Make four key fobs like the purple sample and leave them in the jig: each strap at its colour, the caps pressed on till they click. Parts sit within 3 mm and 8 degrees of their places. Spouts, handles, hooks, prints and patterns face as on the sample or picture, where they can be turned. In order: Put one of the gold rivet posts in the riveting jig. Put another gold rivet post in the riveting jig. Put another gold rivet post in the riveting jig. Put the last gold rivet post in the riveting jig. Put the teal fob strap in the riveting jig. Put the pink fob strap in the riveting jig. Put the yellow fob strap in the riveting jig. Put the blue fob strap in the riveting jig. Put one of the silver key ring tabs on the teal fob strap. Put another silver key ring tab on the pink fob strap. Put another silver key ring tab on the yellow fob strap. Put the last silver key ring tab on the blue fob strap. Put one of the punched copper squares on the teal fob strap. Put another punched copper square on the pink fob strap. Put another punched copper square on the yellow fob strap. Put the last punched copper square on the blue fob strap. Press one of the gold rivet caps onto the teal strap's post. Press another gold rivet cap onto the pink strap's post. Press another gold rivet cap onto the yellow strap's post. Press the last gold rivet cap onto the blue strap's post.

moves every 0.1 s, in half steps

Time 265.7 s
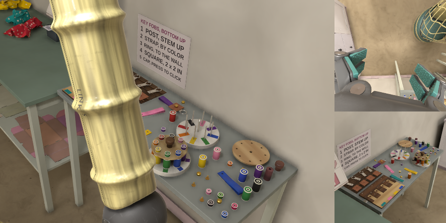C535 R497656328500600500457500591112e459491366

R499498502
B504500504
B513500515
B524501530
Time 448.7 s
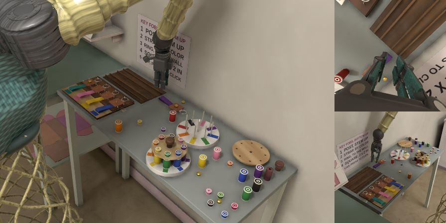C535 R511705601504599511537489592025e525552524

R615514467505546496500
R608520470504544495500
R586528476502538497500
R565534483502534497500e501518506
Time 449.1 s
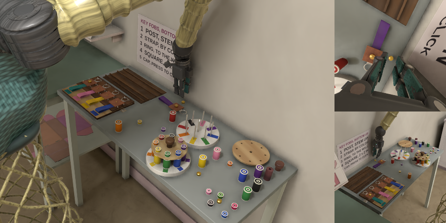C535 R534710595509599511564486576025e531555518

R533530492502522497500
R511522498500510497500
hold
hold
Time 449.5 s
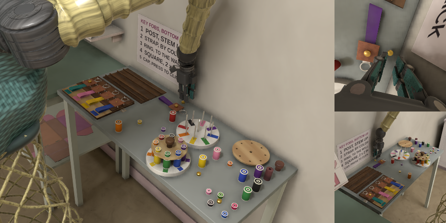C535 R538715594511599510571485568025e530558520

R500500500501500498500
hold
hold
hold
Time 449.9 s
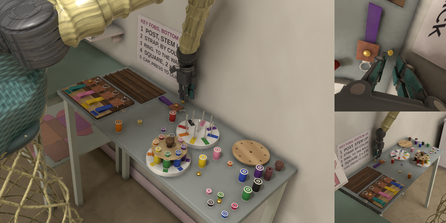C535 R538715594512599511571484568025e530558521

hold
hold
hold
hold
R498506499
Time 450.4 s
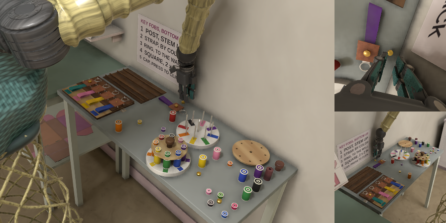C535 R538715594512599511571484568025e529558521

R500516497
R500528497
R500532497
R498528499
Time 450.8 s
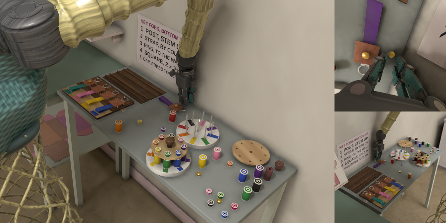C535 R538720593512599511571484568025e529562522

R498518499
R500506500
R500504500500500500486
hold
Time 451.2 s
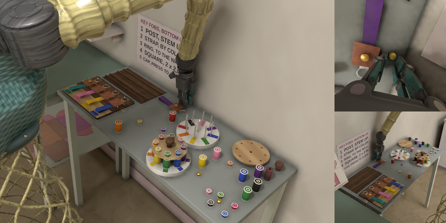C535 R538722593511599511571484568024e530564522

hold
hold
hold
hold
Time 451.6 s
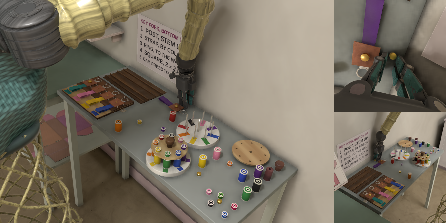C535 R538722593511599511571485568017e530564522

hold
hold
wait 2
R500492500
R500480500500498500500
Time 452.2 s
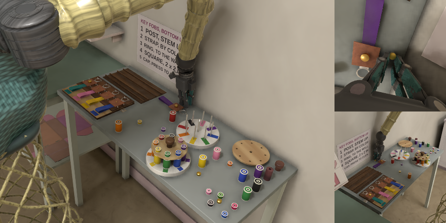C535 R538722593511599511571484568015e530563522

R490458503500488500500e501466488
R475444504500476500500e501456486
R443444510500462500500e496458492
R413452518499452502500e488460499
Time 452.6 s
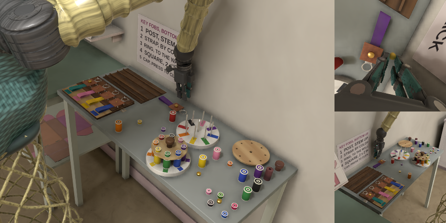C535 R532712594510599513559484579015e529555520

R392464523499446502500e477470515
R380476526500446500500e474480523
R375484525500448500500e472492529
R376490524499450502500e465494534
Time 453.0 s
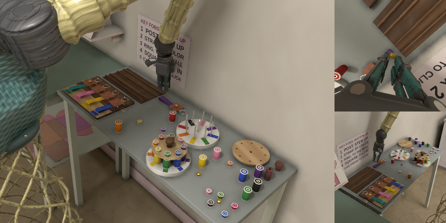C535 R507706599504599515524484596015e523550525

R376496524499450502500e463502537
R375498525500452500500e462506539
R375500525502452501500e462510539
R375500525500452503500e462516539
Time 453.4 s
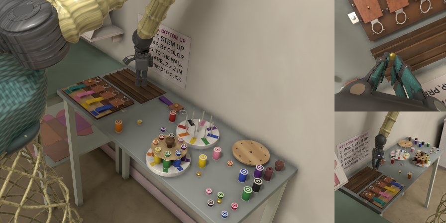C535 R481705605499599516488484598015e514550534

R376504524499452502500
R378506525500452500500
R381510525502452501500
R388514522502454501500e460534538
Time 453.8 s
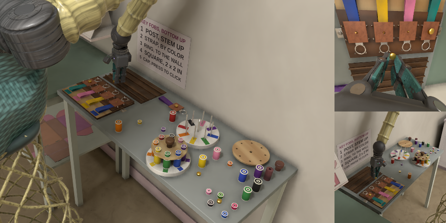C535 R455706610493599514454484587015e506556543

R407520516499458502500e466538533
R431522514499466502500
R461524506500478500500
R485520504502488501500
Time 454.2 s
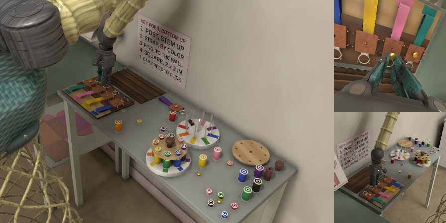C535 R439711613490599511433485573015e499564548

R497512500
hold
hold
hold
hold
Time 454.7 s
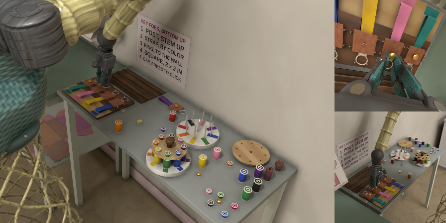C535 R439713613489599511432484572015e500566549

hold
hold
R498500499
R497502498
R495504496
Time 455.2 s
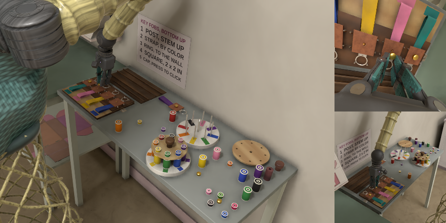C535 R438713613489599511432484572015e500566549

R494506495
R494508495
R496508495
R496508495
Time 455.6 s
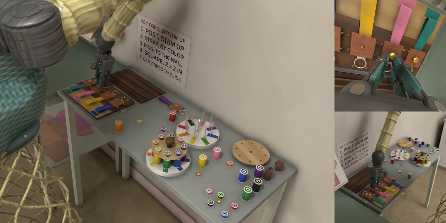C535 R437715612489599511432484572015e499566549

R497508498
R498508499
R500508500
R500508500
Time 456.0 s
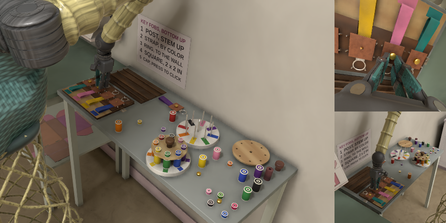C535 R437716612489599511432484572015e498567550

hold
hold
hold
R498504499
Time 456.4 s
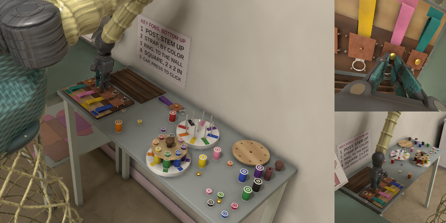C535 R437717612489599511432484572015e498568550

R498510499
R500516500
R500524500
R500530500
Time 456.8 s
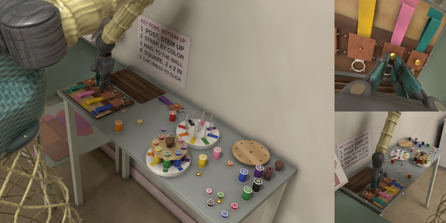C535 R437717612488599511432484572016e499569550

R500532500
hold
hold
R500522500
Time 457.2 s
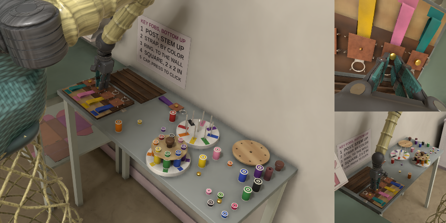C535 R437717612488599511432484572015e499570550

R500514500
R500506500
R500498500501500498510
R500496500501500498509
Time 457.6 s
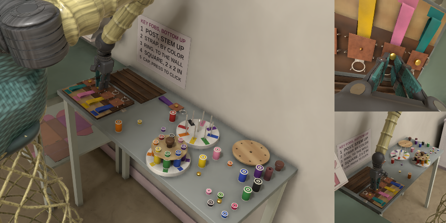C535 R437717612489599511432484572015e499569550

hold
hold
hold
hold
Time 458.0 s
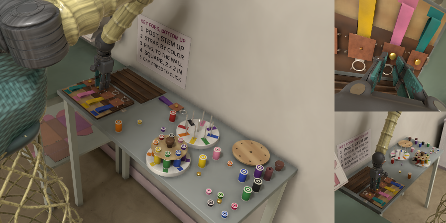C535 R437717612489599512432484572025e498568550

hold
R500496500
R500492500e497492500
R500488500e497490500
R498490499e498488499
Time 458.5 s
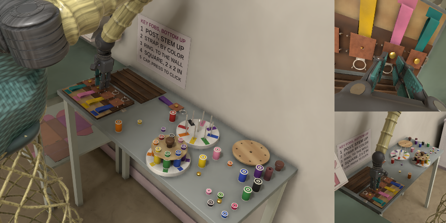C535 R437715612489599512432484572025e498567550

R498494499
hold
hold
hold
R500490500
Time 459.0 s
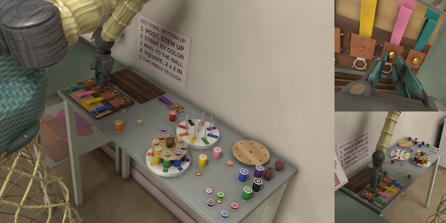C535 R437715611489599512432484572025e498566550

R500476500500500500503
R501452498498498499503
R506432492
R519416477498496499500
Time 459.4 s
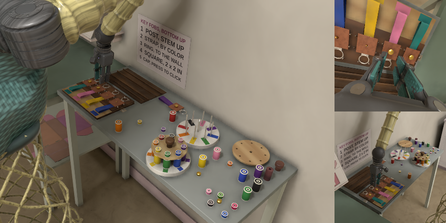C535 R438705611490599511431485571028e500559547

R536410457498494499503e538422451
R554424433497494498500
R567446415497494498500
R575472404497494498500
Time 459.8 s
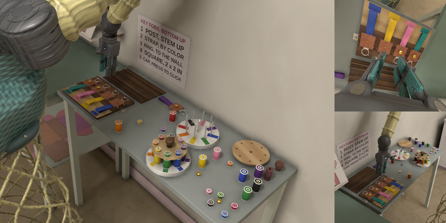C535 R448689598491599510428487568031e510543535

R583490400496494499500e559464429
R581498398496496499500e556470430
R581500398497496498500e555474428
R581502398497494498500e551474426
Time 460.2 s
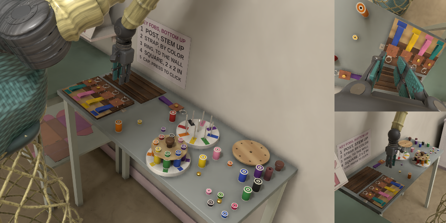C535 R466688576492599508426489566031e522536519

R580502397497494498500e551480423
R581502398497496498500
R581502398497496498500
R581500398497496498500
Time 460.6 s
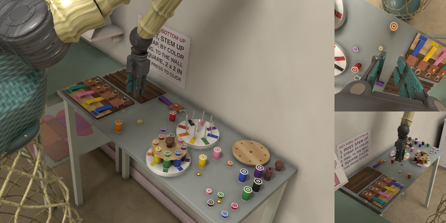C535 R483688555493600506423490563031e533532501

R578500399497496498500
R580500400495496496500
R580502400495494496500
R581500398498494496500
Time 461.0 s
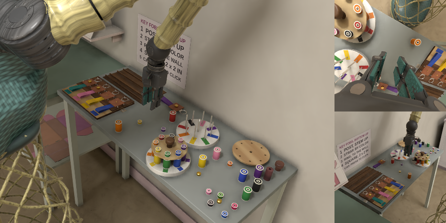C535 R500688533494600504421493561031e541528480

R581500398498496496500
R581500398497496498500
R580500400495496496500
R579500402496496495500
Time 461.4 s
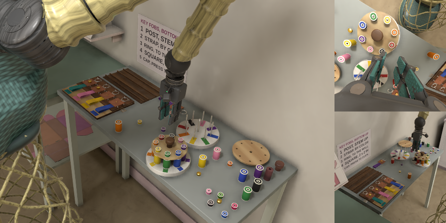C535 R518688511496600503419494558031e545525458

R580502400498494496500e504488406
R581508398497494498500e503494411
R582518401495496496500
R575540411496496495500
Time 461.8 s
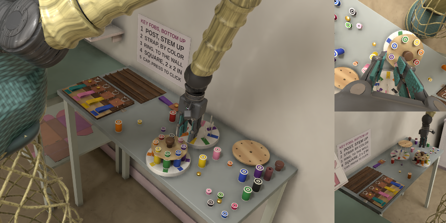C535 R534690490497600502417496555031e546524438

R564560425496494495500
R542568449e525554489
R523566472497496498500e526560494
R511550488e520548500
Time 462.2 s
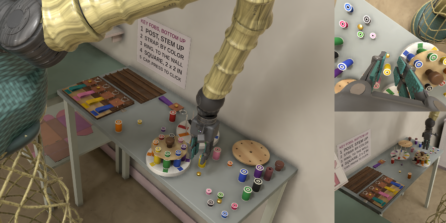C535 R544703479499600501415499552031e551534434

R504530495
R499512502500500497500
hold
hold
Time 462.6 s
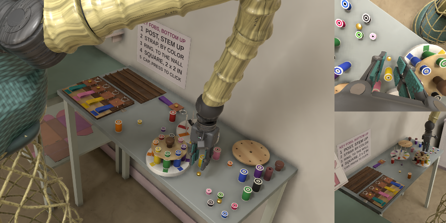C535 R545708478500600500415500552031e553539434

hold
hold
hold
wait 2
R500508500
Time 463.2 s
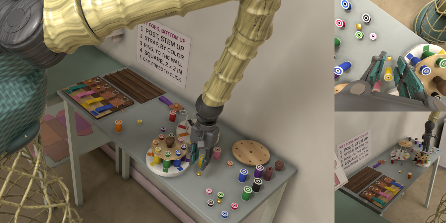C535 R545708478500600500415500552031e553539434

R500520500
R500534500
R504544501
R503548500e516550495
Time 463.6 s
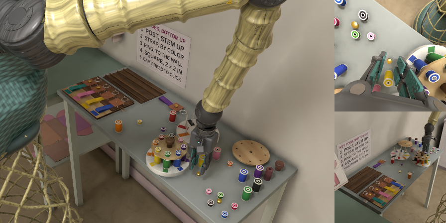C535 R545715478500600500415500552031e555545435

R500544500
R500532500
R500520500
R499508502
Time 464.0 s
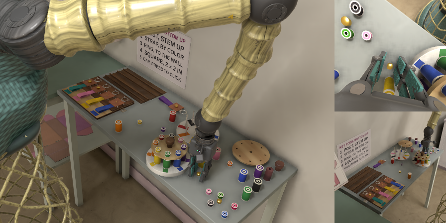C535 R545722478500600500415500552031e557553435

hold
hold
R500498500500500500480
hold
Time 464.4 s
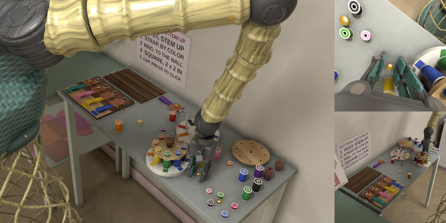C535 R545722478500600500415500552027e557553435

hold
hold
hold
hold
